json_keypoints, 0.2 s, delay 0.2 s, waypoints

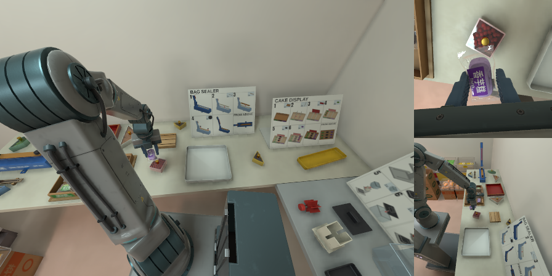R 219 -360 160, 3 3 -100, -91 -40 -4, 38. Base. Head -86 46. Camera -71 70 724, 5 -70 -72, -100 -7 0
{"arm": {"points": [215.3, -363.0, 279.5, 245.6, -348.2, 160.7, 192.8, -371.5, 158.4]}, "base": [0.0, 0.0, 0.000], "head": [-1.498, 0.800]}

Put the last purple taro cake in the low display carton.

{"arm": {"points": [310.8, -322.3, 279.4, 328.8, -291.8, 161.3, 297.9, -338.9, 157.9]}, "base": [0.1, -0.1, 0.000]}
